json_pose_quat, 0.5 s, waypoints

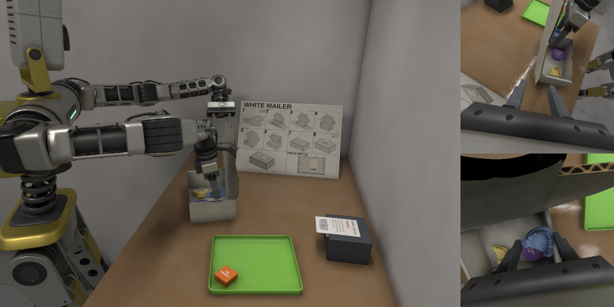R 498 -32 99, 19 -2 -98, -9 -100 1, 63. L 578 232 194, -7 -66 -75, -100 7 3, 43. Base. Camera 336 -946 641, 21 89 -41, 97 -23 -1
{"right": {"position": [0.498, -0.032, 0.099], "rotation": [0.007, 0.995, -0.044, 0.094], "gripper": 0.063}, "left": {"position": [0.578, 0.232, 0.194], "rotation": [0.271, 0.641, -0.680, 0.231], "gripper": 0.043}, "base": [0.000, 0.000, 0.000]}

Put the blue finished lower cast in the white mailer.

{"right": {"position": [0.521, 0.069, 0.063], "rotation": [0.004, 0.994, -0.051, 0.097], "gripper": 0.049}}
